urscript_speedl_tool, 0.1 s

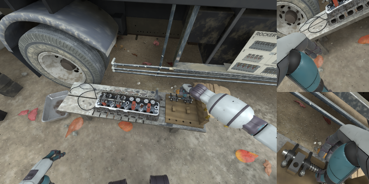R 378 765 495, 1 100 0, 16 -1 99, 34, tips 21 31 153, 34 85 154, 9 86 154. L -431 696 -18, 0 100 0, 10 0 -100, 119, tips 21 13 152, 30 -130 154, 6 -130 154. Base. Head -6 55. Camera 1189, 0 82 57, 100 0 0

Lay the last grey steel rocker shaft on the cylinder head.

speedl(in_tool([-0.003, -0.008, 0.116, 0.04, -0.01, 0.04]), a=5) # right
rq_move(188) # right
set_thumb([0.000, 0.000, 0.000]) # right
set_index([0.000, 0.000, 0.000]) # right
set_middle([0.000, 0.000, 0.000]) # right
speedl(in_tool([0.000, 0.000, 0.000, 0.00, 0.00, 0.00]), a=5) # left
rq_move(0) # left
set_thumb([0.000, 0.000, 0.000]) # left
set_index([0.000, 0.000, 0.000]) # left
set_middle([0.000, 0.000, 0.000]) # left
set_base([0.000, 0.000, 0.00])
set_head([0.00, 0.00])
